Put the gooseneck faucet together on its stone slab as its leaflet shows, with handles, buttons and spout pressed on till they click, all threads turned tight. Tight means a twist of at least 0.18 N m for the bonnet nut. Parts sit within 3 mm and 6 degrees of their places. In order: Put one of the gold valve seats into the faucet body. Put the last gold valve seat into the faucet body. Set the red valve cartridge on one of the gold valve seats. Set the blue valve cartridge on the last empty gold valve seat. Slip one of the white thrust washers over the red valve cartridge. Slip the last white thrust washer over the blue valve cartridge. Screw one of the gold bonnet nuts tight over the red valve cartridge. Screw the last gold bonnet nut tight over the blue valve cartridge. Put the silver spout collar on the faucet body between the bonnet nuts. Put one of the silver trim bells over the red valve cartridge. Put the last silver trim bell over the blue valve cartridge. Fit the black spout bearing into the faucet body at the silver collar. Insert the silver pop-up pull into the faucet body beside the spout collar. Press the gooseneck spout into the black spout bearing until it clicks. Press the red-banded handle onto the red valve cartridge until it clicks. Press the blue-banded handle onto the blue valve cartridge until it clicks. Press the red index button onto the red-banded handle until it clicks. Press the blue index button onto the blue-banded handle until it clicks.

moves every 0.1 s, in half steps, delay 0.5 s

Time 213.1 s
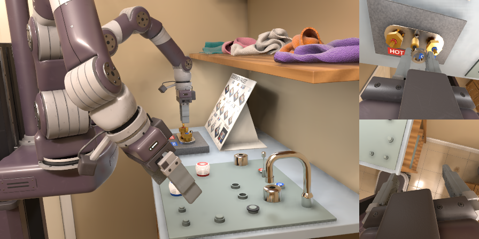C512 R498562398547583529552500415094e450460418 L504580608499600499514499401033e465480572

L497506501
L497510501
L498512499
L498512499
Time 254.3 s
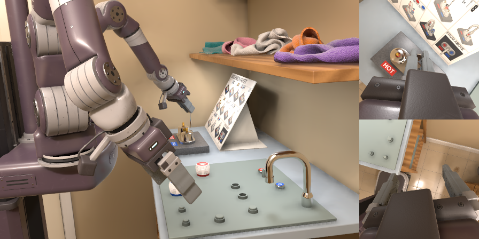C512 R498562398547583529552500415094e449460419 L511568612552572546567500426012e447475554

L497502501
L497506501
L497512501e509502509
Re502498496 L500516500e516500512
Re501502498 L500518500e518502513
L498522499e514508511
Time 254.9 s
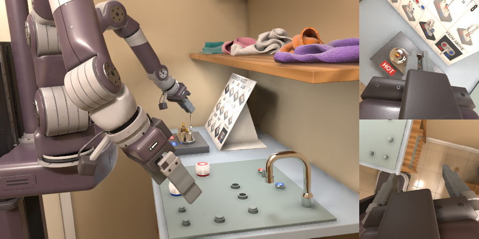C512 R498562398547583529552500415094e449460419 L511568611552572546567500426012e447475554

Re499502502 L497524501e515510514
L497522501e515510514
Re500502500 L500512500e512504508
hold
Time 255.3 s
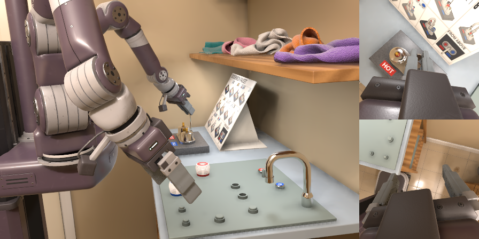C512 R498562398547583529552500415094e449460419 L511570612552572546567500426012e449475555

L498500499
hold
L498500499500500500514
hold
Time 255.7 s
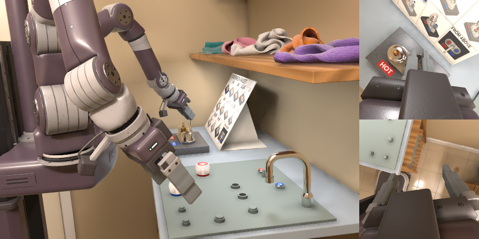C512 R498562398547583529552500415094e449460419 L511575612552572546567500426012e452477558

hold
hold
L500494500
L500468500503500499500
